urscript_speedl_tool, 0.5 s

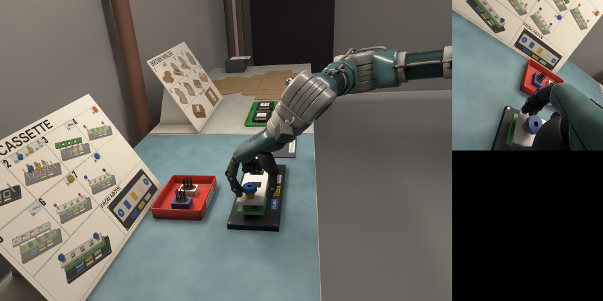R 23 385 633, 0 100 0, -93 0 37, 47, tips 15 16 124, 24 77 125, 8 79 126, -10 40 66, -22 39 59. Base. Camera 1325, -4 42 91, 100 9 0

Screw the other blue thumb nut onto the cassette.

speedl(in_tool([-0.015, 0.031, -0.001, 0.00, 0.00, -0.87]), a=5)
rq_move(132)
set_thumb([0.000, 0.000, 0.000])
set_index([0.000, 0.000, 0.000])
set_middle([0.000, 0.000, 0.000])
set_ring([0.000, 0.000, 0.000])
set_little([0.000, 0.000, 0.000])
set_base([0.000, -0.001, -0.003])
